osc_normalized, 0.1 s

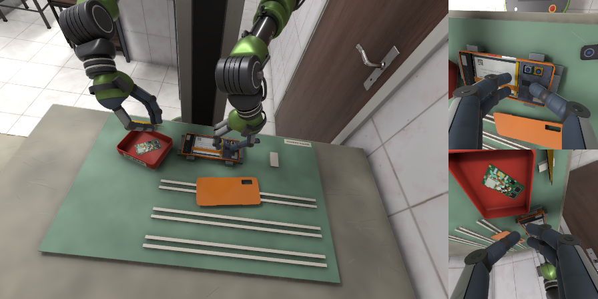R 439 -92 954, 8 63 -78, -96 26 11, 8, tips 0 -13 145, 12 12 147, -12 12 147. L 434 112 890, 0 -26 -97, 3 97 -26, 26, tips 0 17 142, 12 -25 146, -12 -25 147. Base. Camera 797 59 1388, -57 7 -82, -6 99 13

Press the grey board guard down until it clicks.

[-0.001, -0.002, 0.000, 0.000, 0.000, 0.000, 0.87, 0.000, 0.000, 0.000, 0.000, 0.000, 0.000, 0.000, 0.000, 0.000, 0.001, -0.004, 0.016, 0.000, 0.000, 0.000, -0.03, 0.000, 0.074, -0.010, 0.000, -0.050, 0.000, 0.000, -0.049, 0.000, 0.000, 0.000, 0.000]
